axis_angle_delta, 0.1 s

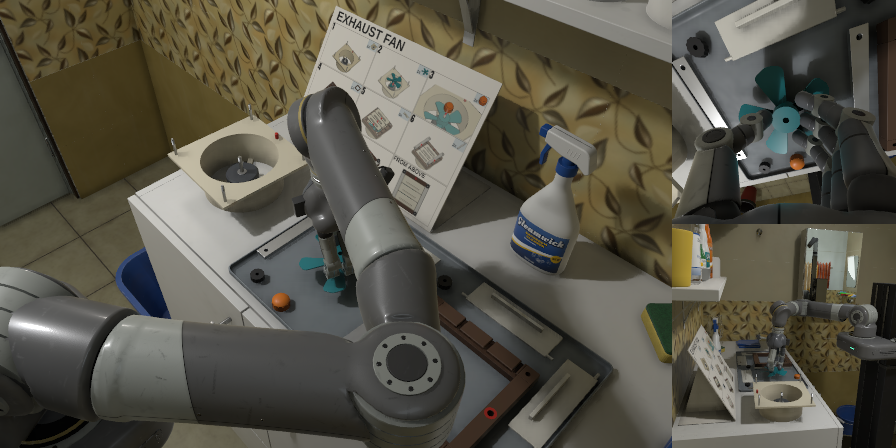R 537 -21 64, 9 0 -100, -49 -87 -4, 35, tips 0 -28 176, 30 23 177, 0 31 178, -30 24 177. Camera 26 -464 809, 53 47 -71, 65 -76 -2

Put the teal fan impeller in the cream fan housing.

position: 0.0 0.0 1.5; gripper: 2.1; thumb: 0.0 0.1 0.0; index: 0.0 0.2 0.1; middle: 0.0 -0.6 -0.1; ring: 0.0 0.1 0.0
